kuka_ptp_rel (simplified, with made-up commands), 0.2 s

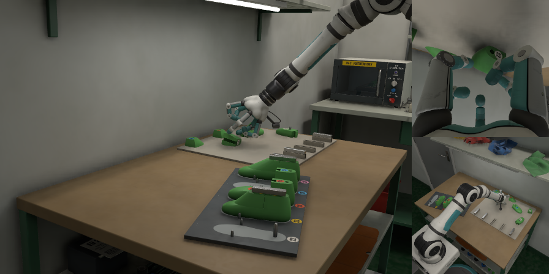R joints 5 58 79 81 19 -149, 846 9 64, 64 26 -72, 17 87 46, 57, tips 0 -34 144, 26 -8 108, 28 40 147, -16 22 108, -26 -9 109. Torso joints 743. Base. Camera 135 1314 385, 52 -82 -23, -84 -54 3

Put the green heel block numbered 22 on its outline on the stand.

PTP_REL {A1 -0.01, A2 1.56, A3 -0.75, A4 2.37, A5 -0.10, A6 -2.50}
GRIP(56.8)
